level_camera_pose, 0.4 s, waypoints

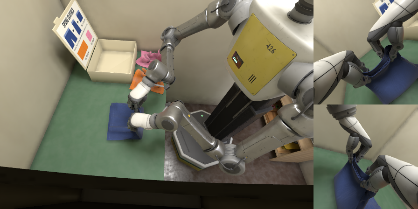R -83 712 381, -20 96 -21, -69 -29 -67, 0, tips 17 40 135, 27 55 136, 2 53 136, -11 50 131. L -80 709 290, -26 96 5, 95 27 -16, 0, tips 17 -39 135, 26 -54 136, 2 -52 135, -11 -49 131. Base. Camera 1654, 3 87 50, 100 -3 0
R479678345480596479431471433000t500500500i500500500m500500500r500500500 L480677323474596505595527484000t500500500i500500500m500500500r500500500 B500500500

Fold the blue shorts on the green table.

R470680346484597484430478432000t505534484i493479490m504488494r500502501 L471679322479598504596521482000t504465484i494520491m503510495r500498501
